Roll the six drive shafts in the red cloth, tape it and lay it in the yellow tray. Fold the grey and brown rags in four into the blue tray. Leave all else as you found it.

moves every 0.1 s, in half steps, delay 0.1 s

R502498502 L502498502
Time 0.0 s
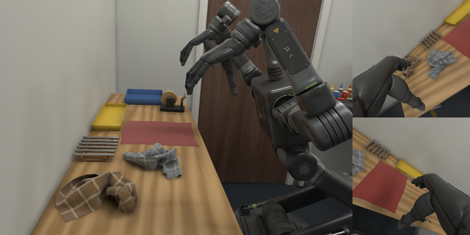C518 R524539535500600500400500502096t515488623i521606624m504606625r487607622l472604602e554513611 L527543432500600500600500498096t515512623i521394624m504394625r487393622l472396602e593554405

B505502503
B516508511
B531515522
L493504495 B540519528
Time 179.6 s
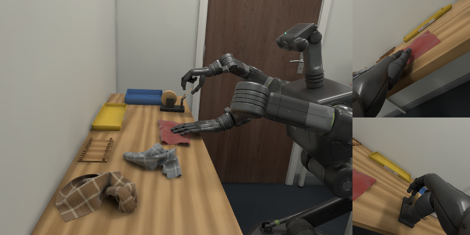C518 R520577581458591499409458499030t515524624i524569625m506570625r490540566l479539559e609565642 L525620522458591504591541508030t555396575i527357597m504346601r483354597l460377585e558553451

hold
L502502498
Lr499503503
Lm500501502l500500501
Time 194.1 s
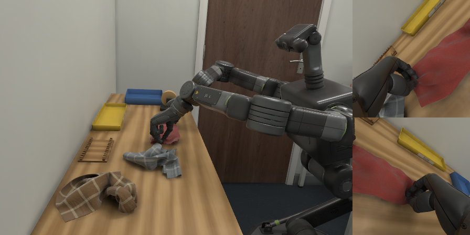C518 R503606541498600500402498520000t517546622i524555625m503549622r490543556l478542551e563557609 L492606492498600501598502481000t519457622i528446625m506455621r490457556l478458551e564554422

Rm502492496 Lt501472485i491517493m499508496
hold
hold
R502498498 L500498498i493520491
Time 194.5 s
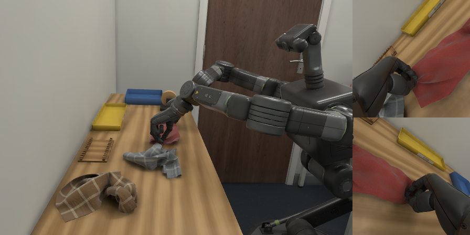C518 R504606542498600500402498520000t518546622i525555625m504548622r490543556l478542551e563557609 L492606492498600501598502480000t517456622i525445626m505456621r490457556l478458551e563554422

R502494498t502526486m501492495 L500494498e501490504
R502486500 L502486498t502472485e501486506
R502478500500498500500 L502478498500498500500i492519491m500508495e501490504
R500476502m502493496 L502476500
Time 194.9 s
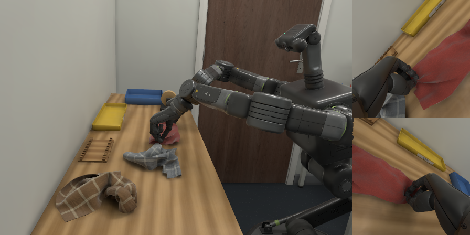C518 R503604542498600500402498520000t518547622i526555625m503547621r490543556l478542551e563556609 L492604492498600501598502481000t518455622i528447626m505456621r490457556l478458551e564553422

R495478503500496500500 L500478500500496500500
R493478505500496500500 L498480500500494500500
R493478505500494498500 L498480502500494498500
R493480505500494498500 L498480502498494498500
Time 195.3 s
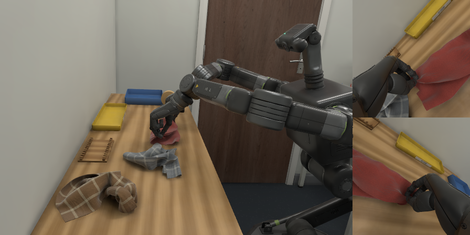C518 R502600543499600500401499517000t518547622i526555625m504548622r490543556l478542551e564554609 L491600492498600501599502484000t518455622i527446626m505456621r490457556l478458551e564551423

R491480504500494500500 L498480502
R493484503500496500500 L498484500500496500500
R498488502 L500488498500496500500
R500494500500498500500
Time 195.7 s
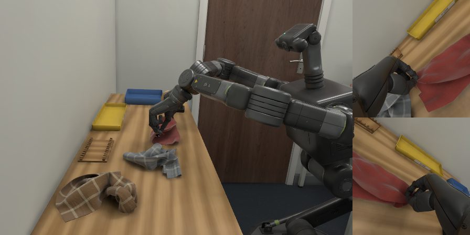C518 R500597544500600500401500513000t518547622i526555625m504548622r490543556l478542551e564553610 L491597493499600500599501487000t518455622i527446626m505456621r490457556l478458551e564549425

R500496500
hold
hold
R498496500 L500496500
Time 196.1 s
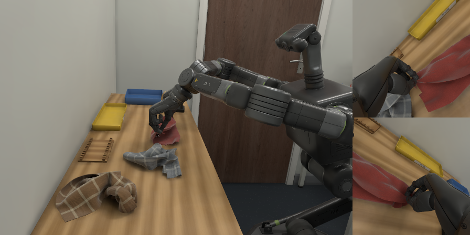C518 R500596544500600500401500512000t518547622i526555625m504548622r490543556l478542551e565553610 L491597493499600500599501488000t518455622i527446626m505456621r490457556l478458551e564549426

R494492501500498498500 L498492500500498498500
R487486502501496496500 L496488497501496496500
R481482503499494496500 L494484497501494496500
R475478502499494496500 L492482497499494496500
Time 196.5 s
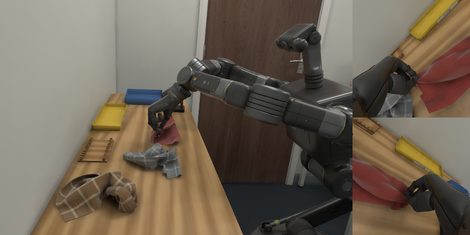C518 R498595544502600500401502511000t518547622i526555625m504548622r490543556l478542551e564553609 L490595493501600500599499490000t518455622i527446626m505456621r490457556l478458551e563549427

R473478503499492494500 L492482497499494494500
R473478505501492494500 L492480497499492494500
R473478505501494496500 L492480497499492494500
R473478503499494496500 L491482496499492496500
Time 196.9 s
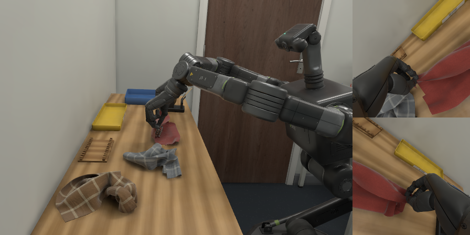C518 R492591545506600500400506505000t518547622i526555625m504548622r490543556l478542551e563552607 L488592492506600500600494495000t518455622i527446626m505456621r490457556l478458551e563547430

R473482503499494496500 L489486496501494496500
R471492503501494494500 L486490497501494496500
R469498502501494496500 L482494497499494494500
R467500502501494496500 L480498496499494494500
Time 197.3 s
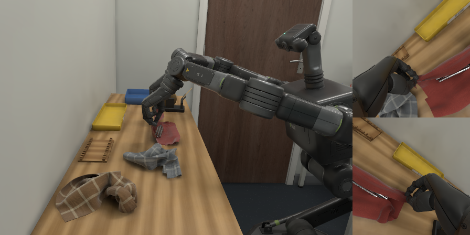C518 R486588546510599500401510501000t518547622i526555625m504548622r490543556l478542551e561551603 L485589492509600500600491500000t518455622i527446626m505456621r490457556l478458551e562547435

R467502504501496496500 L480500496501496496500
R467504502499496494500 L480502496501496496500
R467502502499496494500 L480502496501496496500
R469502502501494496500 L481500494499494496500
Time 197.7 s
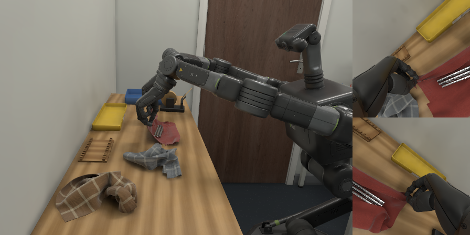C518 R478589547514599500401514497000t518547622i526555625m504548622r490543556l478542551e557552597 L480590492514599501599486503000t518455622i527446626m505456621r490457556l478458551e560548441

R473502501500496498500m501492495 L483500495499496496500
R479502502500498498500 L489498496501496496500
R487500502500498498500 L495498495
Rm502493496 L499498494
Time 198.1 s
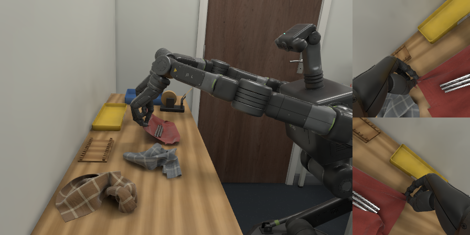C518 R473590547517599500402517495000t518547622i526555625m503547621r490543556l478542551e554553591 L477590492517599501598483506000t518455622i527446626m505456621r490457556l478458551e559550448

hold
R502496502 L503498496
hold
hold
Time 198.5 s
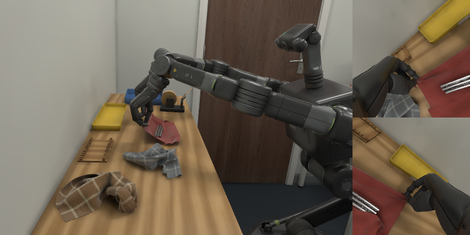C518 R472590547517598500402517494000t518547622i526555625m503547621r490543556l478542551e554553590 L477590492517599501598483506000t518455622i527446626m505456621r490457556l478458551e559550449

hold
hold
hold
hold
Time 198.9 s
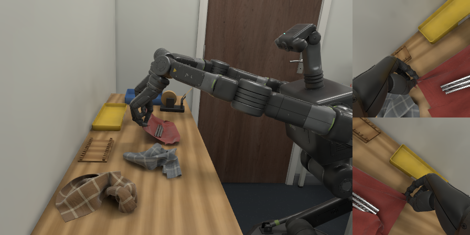C518 R472590547517598500402517494000t518547622i526555625m503547621r490543556l478542551e554553590 L476590492517599501598483506000t518455622i527446626m505456621r490457556l478458551e559550449

hold
hold
hold
hold
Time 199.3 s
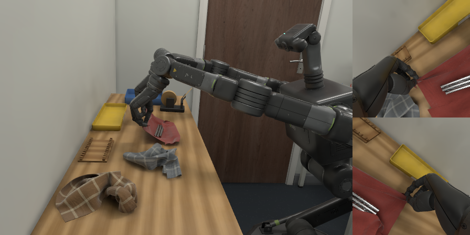C518 R472590547517599500402517494000t518547622i526555625m503547621r490543556l478542551e554553590 L476590492517599501598483506000t518455622i527446626m505456621r490457556l478458551e559550449

hold
hold
hold
hold
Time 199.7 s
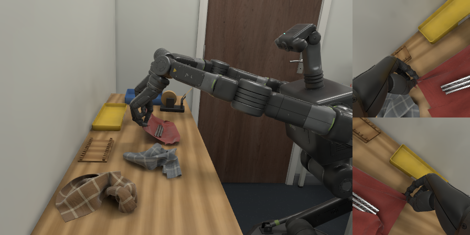C518 R472590547517599500402517494000t518547622i526555625m503547621r490543556l478542551e554553590 L476590492517599501598483506000t518455622i527446626m505456621r490457556l478458551e559550449

hold
hold
hold
hold
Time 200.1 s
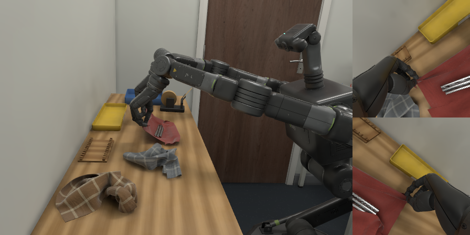C518 R472590547517599500402517494000t518547622i526555625m503547621r490543556l478542551e554553590 L476590492517599501598483506000t518455622i527446626m505456621r490457556l478458551e559550449

R500500502502502502500 L499500496500500502500
R496502501501502504500 L495504495499500504500
R488508500501500508500 L489510496499500508500
R484512499500500510500 L484514497498500510500
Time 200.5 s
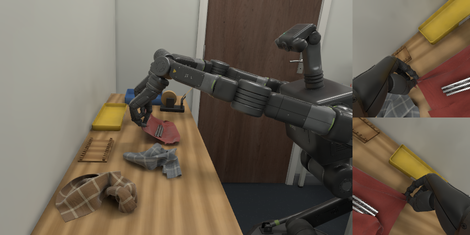C518 R471591547515599501401516494000t518547622i526555625m503547621r490543556l478542551e554553590 L475591492515599501599485506000t518455622i527446626m505456621r490457556l478458551e559550450

R482516499500500510500 L482516497500500510500
R480516496500500510500 L482516497500500510500
R480516496500500512500 L482516497500500510500
R482514497500500512500 L482516499498500510500e500510512
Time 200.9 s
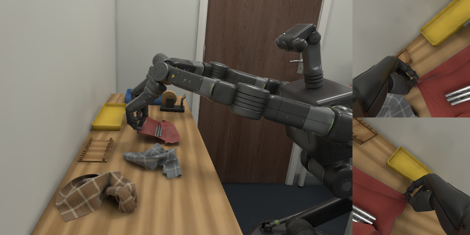C518 R466595546509600501401509494000t518547622i526555625m503547621r490543556l478542551e553556590 L471595491508600501599491506000t518455622i527446626m505456621r490457556l478458551e558553450

R484514499498502510500 L486514499498500510500m500508496
R486514497499502508500 L488512498500500510500
R488512498501500506500 L491514496501500508500
R489512496501500506500 L491516496501500506500
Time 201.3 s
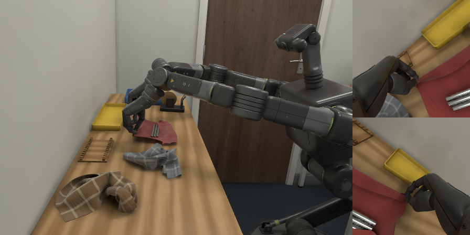C518 R463599546502600500400502495000t518547622i526555625m503547621r490543556l478542551e553558590 L467599491502600500600498506000t518455622i527446626m505457621r490457556l478458551e558554450

R488512498501500508500 L490514498501500506500
R488514500499500508500 L490514498499500508500
R490514500499500506500 L490512498499500508500
R490512498501500506500 L492512499501500506500
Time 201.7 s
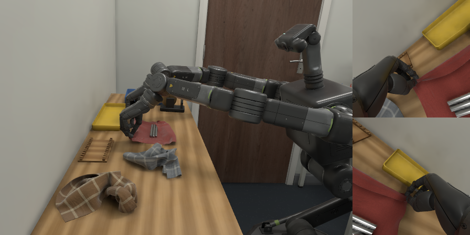C518 R459602546498600499400498494000t518547622i526555625m503547621r490543556l478542551e552560590 L464602491497600500600503506000t518455622i527446626m505457621r490457556l478458551e558557450

R492508499501500506500 L494508497
R494504499 L496506497499500504500
hold
R502498498
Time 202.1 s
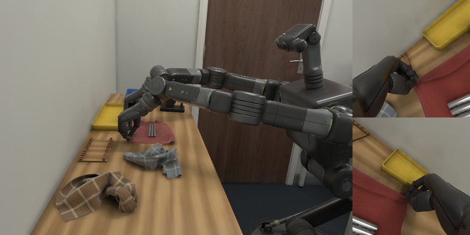C518 R457604546495600500400495494000t518547622i526555625m503547621r490543556l478542551e552562589 L462604491494600499600506506000t518455622i527446626m505457621r490457556l478458551e557558450

hold
hold
Ri494484493
Rt500515492i496490496m503499499r500499502l501499501 Lt500483491i494512494m500501498r500500502l501501501
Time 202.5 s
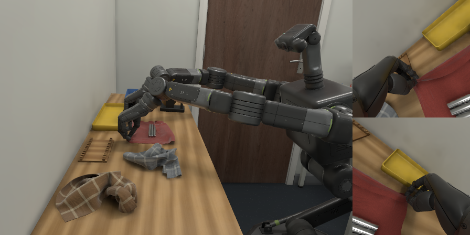C518 R457604546495600500400495494000t518547622i526555625m503547621r490543556l478542551e552562589 L462604491494600499600506506000t518455622i527446626m505457621r490457556l478458551e557558450

Rt499495500i498502499m503510502r500497504l501499503 Lt498503499i497498499m501487503r500502506l501503503
Rt498481503i500510500m503519504r500498508l501498504 L503496496t497517502i498488499m501482503r500502505l501502507
Rt497477503i499510500m502520504r500499507l501498507 Lt497521503i499487500m501479505r500502507
Rt497480503i500510501m501514503r500500505 Lt496523503i498489499m501478504
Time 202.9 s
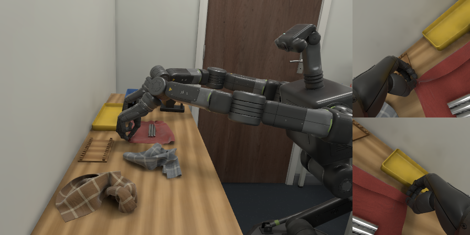C518 R457604546495600500400495494008t516538623i523561625m506560624r490540562l479540555e552562589 L462604491494600499600506506005t517462622i525439625m506444623r490459561l479461556e557558450

R502496498t499492501i500504501m500504501 Lt499509501i499496500m500490502r500500504l500500502
Rt500499500r500500501 Lt500501500m500497500
Ri500499500r500500501 Lm500502500l500500501
R503496496
L502496498
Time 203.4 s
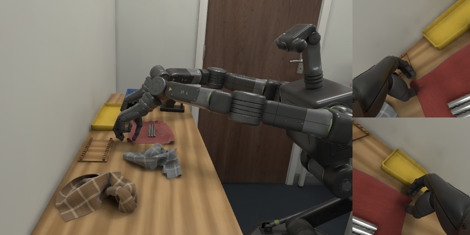C518 R457604546495600500400495494027t515526624i523568626m506568626r490540566l479539559e552562589 L462604491494600499600506506027t515474624i524432626m506432625r490460566l478461559e557558450

R500494498 Lm500501500
L502494498
hold
R503496496 Le499514508
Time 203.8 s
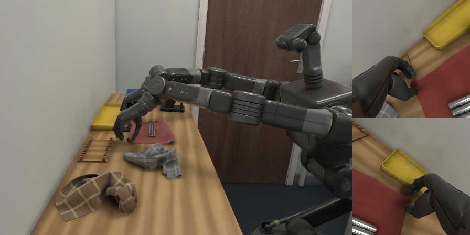C518 R457604546495600500400495494026t515526624i524567626m506568626r490540566l479539559e552562589 L461604491494600499600506506026t515474624i524432626m506433625r490460566l478461559e557558451

hold
R502496498
hold
hold
hold
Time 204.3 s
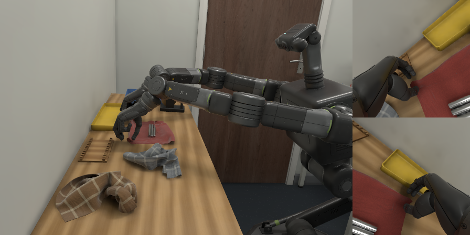C518 R457603546495600500400495494026t515526624i524567626m506568626r490540566l479539559e552561589 L461604491494600499600506506026t515474624i524432626m506433625r490460566l478461559e557560451

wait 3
L505496497
hold
hold
L504498499
L504496499
R502492498 L504492499
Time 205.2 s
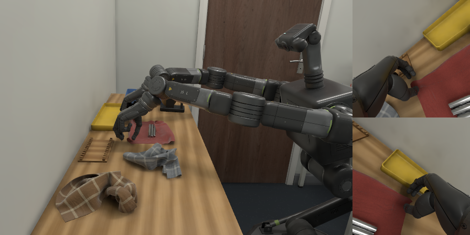C518 R457603546495600500400495494026t515526624i524567626m506568626r490540566l479539559e552561589 L462603491494600499600506506026t515474624i524432626m506433625r490460566l478461559e557559451

R502486498 L504486499
R504476499 L504476499
R506470499 L506470499
R516468499 L516470499
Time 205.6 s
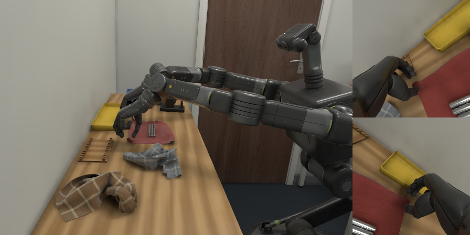C518 R457600546495600500400495494026t515526624i524567626m506568626r490540566l479539559e552560588 L462600491494600499600506506026t515474624i524432626m506433625r490460566l478461559e557558451

R531470500 L531474500
R551476501 L547476498
R566482504e525484551 L563480499
R574484505 L571484501e512474443
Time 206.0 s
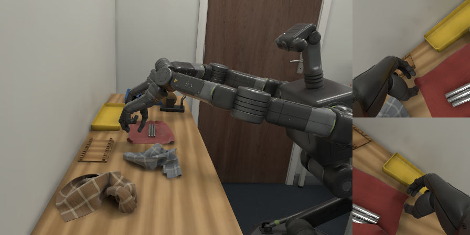C518 R464595546494600500400494494026t515526624i524567626m506568626r490540566l479539559e554558594 L468595491494600499600506506026t515474624i524432626m506433625r490460566l478461559e558554445

R579484504 L573486501
R579484504 L573486501
R577486504 L573486501
R575486504 L571484501
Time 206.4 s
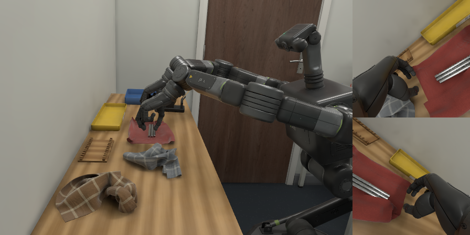C518 R480593548494600500400494494026t515526624i524567626m506568626r490540566l479539559e561555606 L483593492493600499600507506026t515474624i524432626m506433625r490460566l478461559e562549433

R573486503 L567486500e513482472
R557486502 L553488500e511482482
R538492503 L537492499500500498500
R518494499 L518494499
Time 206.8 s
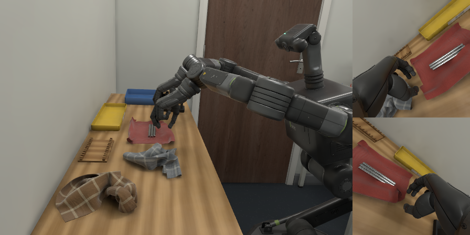C518 R493590549494600500400494494026t515526624i524567626m506568626r490540566l479539559e567554613 L495590493494600499600507506026t515474624i524432626m506433625r490460566l478461559e565545426

R508498499
hold
R502496498 L502498498
R502498498t500502500i500497500m500497500 Lt500498500i500502500m500502500
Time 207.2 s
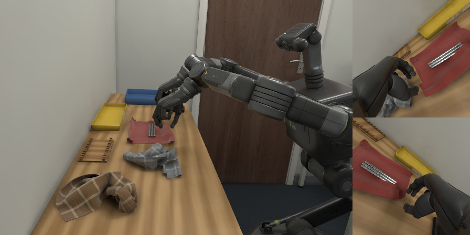C518 R494590549495600500400495494026t515526624i524567626m506568626r490540566l479539559e568553615 L497590493494600500600506506026t515474624i524432626m506433625r490460566l478461559e565544425

R499502496500498500500t500504499i500497499m500498499 L504502499502498500500t500497499m500502499
R494510491500496498500t501511498i499494499m500494498r500500498l500500498 L504510501502494498500t501490498i499506499m500505498r500500498l501500498
R487522483500490498500t500501500i500499500m500499500r500500499l500500501 L504522503505490497500t500499500i500502500m500501500r500500499l501500500
R482530478500488498500t500506498i500496499m500496499r500500498l500500499 L506530503505488497500t500494499i500504499m500503499r500500498l500500499
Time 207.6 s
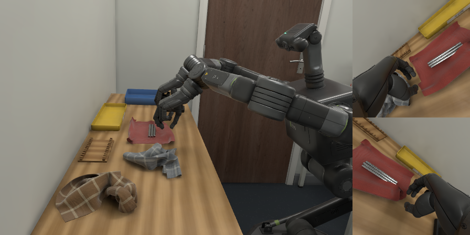C518 R493592548495600500400495492016t516532623i523563625m506564624r490540565l479539559e568554614 L497592493495600501600505509017t516468623i523436625m506436624r490460565l479461559e565545425

R482534478501486496500t499496501i501502500m500502501r500500501l500500501 L508536503507488497500t499504501i501498500m500498501r500500501l500500501
R482532478501488496500 L508536503507488497500i500498500
R487528483500490498500i500503501 L506532501504490499500
R494522489 L506526501502494498500t500502501
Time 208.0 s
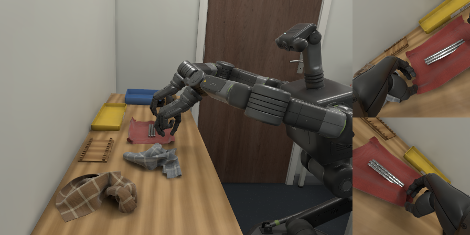C518 R489599544498600500401498483019t515530624i524564625m506565625r490540566l479539559e564557611 L498600494497600505598502518020t515470624i524435625m506435625r490460566l479461559e564549426

R499514496 L504516501
R500504498 L502508500
R502500498 L502504498
hold
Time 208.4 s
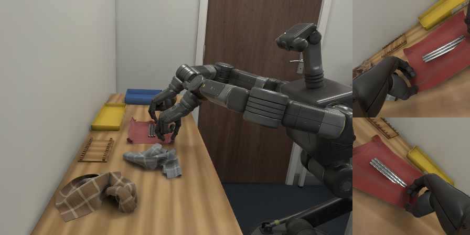C518 R488602543498600499402498482020t515529624i523565625m506565625r490540566l479539559e563559610 L498603495497600505598502519022t515472625i523435625m506435625r490460566l479461559e563551426

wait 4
L500498498
hold
hold
hold
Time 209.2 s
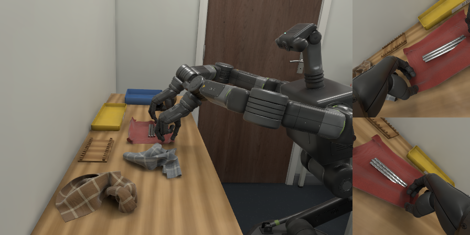C518 R488602543498600499402498482020t515529624i523565625m506565625r490540566l479539559e563559610 L498604494497600505598502519022t515472625i523435625m506435625r490460566l479461559e563551426

R502500498 L502500500e499496504
R502504498500498500500 L502502498
R500508498 L502504498
R501508496 L500504498
R503510496 L502508498
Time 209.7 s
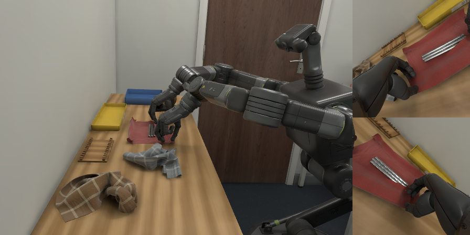C518 R488604543498600499402498481020t515529624i523565625m506565625r490540566l479539559e563560610 L498604494498600505598501519022t515472625i523435625m506435625r490460566l479461559e563551427

R503510496 L502508498
R500508498 L502506498
R500506498 L502504498
L502506498
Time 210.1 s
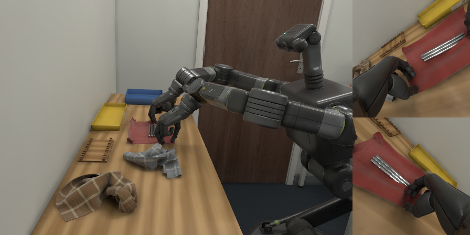C518 R488606543498600499402498481020t515529624i523564625m506565625r490540566l479539559e563560610 L498606494497600505598502519022t515472625i523435625m506435625r490460566l479461559e563551427

R502504498t500499500
Ri501501500e497496495
hold
hold
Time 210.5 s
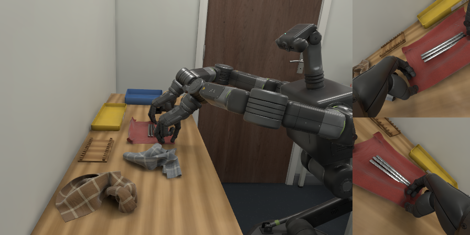C518 R488606542498600499402498481020t515529624i524564625m506565625r490540566l479539559e563560610 L498606494497600505598502519021t515471624i523435625m506435625r490460566l479461559e562552427

Rt501499501i500502500 Lt501501500
Ri500502501
Rm501500500
Rt501498501
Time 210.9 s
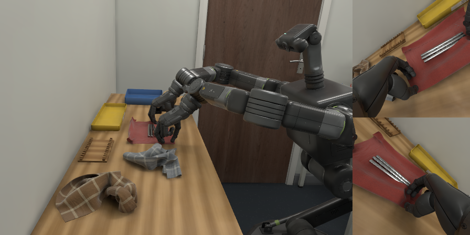C518 R488606542498600499402498481020t515529624i524564625m506565625r490540566l479539559e563560610 L498606494497600505598501519022t515471624i523435625m506435625r490460566l479461559e562552427

Rt500501500i500499500m500498500 Lt501499500i500501500m500502500
Rt501504499i500498499 Lt500496500i500504500m500504500
Rt502518494i499491497m499492497r500500498l500500498 Lm500504500
Rt503529488i498485495m499487494r500500497l501500497 L502504498i500504500m500504500
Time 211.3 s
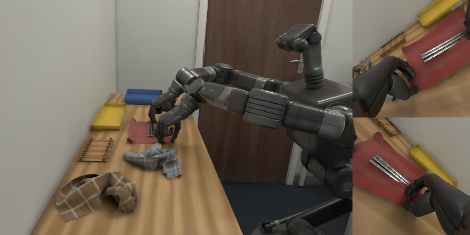C518 R488606542498600499402498481018t515530624i524563625m506564625r490540566l479539559e563560610 L498606494497600505598501519020t515471624i523436625m506436625r490460566l479461559e562552427

Rt503530486i497485495m499486493 Lt501497499m500502499
Rt503521490r500500497l501501497 Lt502484495i499508498m500507497r500500498l500500498
Rt503520491i498489496m500492497r500500497 Lt503473489i498513495m499512494r500500497
Rt503518492i499489496l500500498 Lt503475490i498512495m499511495l501500497
